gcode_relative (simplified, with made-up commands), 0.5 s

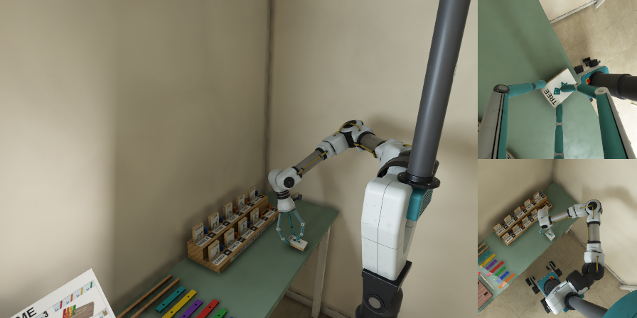R 439 -228 43, -31 -6 -95, -62 77 15, 44, tips 0 -34 199, 13 7 195, -29 22 199. Base. Camera -147 762 847, 64 -68 -35, -73 -68 0

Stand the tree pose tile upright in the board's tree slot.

G91 G1 X53.0 Y-25.5 Z32.7 A2.6 B-21.3 C0.7 S29.1
M100 (middle) -0.5 -1.2 0.0
